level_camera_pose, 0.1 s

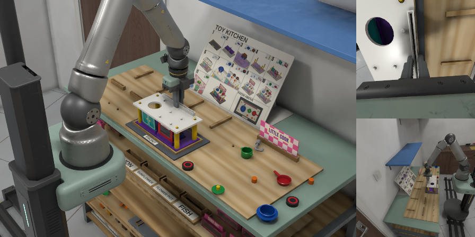R -1 974 1586, 0 100 0, 77 0 64, 10. Base. Camera 1094, 0 55 84, 100 0 0
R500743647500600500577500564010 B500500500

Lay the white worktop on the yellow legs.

R500743647500600500577500564024
